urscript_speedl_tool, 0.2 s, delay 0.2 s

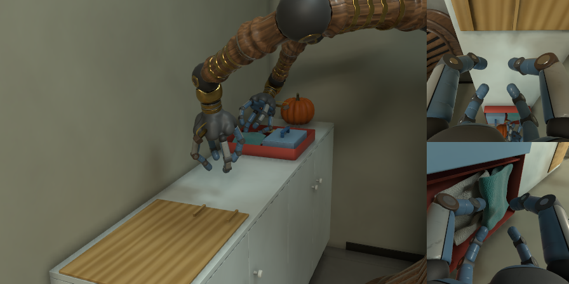R 144 549 1990, -48 63 -61, -78 -62 -3, 67, tips 0 -44 179, 43 0 179, 0 43 179, -43 0 179. L 4 478 1358, 11 97 23, -93 18 -31, 60, tips 0 39 179, 40 0 179, 0 -40 179, -40 0 179. Base. Camera 1391, -1 29 96, 100 4 0

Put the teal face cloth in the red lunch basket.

speedl(in_tool([-0.008, 0.003, -0.050, 0.12, -0.13, -0.04]), a=5) # right
rq_move(167) # right
set_thumb([0.000, 0.000, 0.000]) # right
set_index([0.000, 0.000, 0.000]) # right
set_middle([0.000, 0.000, 0.000]) # right
set_ring([0.000, 0.000, 0.000]) # right
speedl(in_tool([0.000, 0.000, 0.000, 0.00, 0.00, 0.00]), a=5) # left
rq_move(177) # left
set_thumb([0.000, 0.000, 0.000]) # left
set_index([0.000, 0.000, 0.000]) # left
set_middle([0.000, 0.000, 0.000]) # left
set_ring([0.000, 0.000, 0.000]) # left
set_base([0.000, 0.000, 0.00])
